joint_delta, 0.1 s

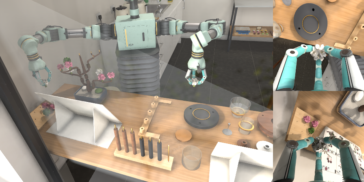R joints 121 75 -114 78 -122 118 72, 438 -575 984, 3 3 -100, 34 94 4, 33, tips 0 -23 147, 20 12 146, -23 14 147. L joints 101 52 -94 95 -121 114 -61, 512 315 958, 0 -1 -100, 40 -91 0, 34, tips 0 25 146, 23 -12 146, -21 -12 146. Torso joints 303. Base. Camera 1466 24 1577, -82 -4 -57, 1 100 -8

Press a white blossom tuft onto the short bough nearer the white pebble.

R576484496546471606467485t500519492i481489490m523485488 L500500500500500500500485t501487495i485512492m510507495 B500500500
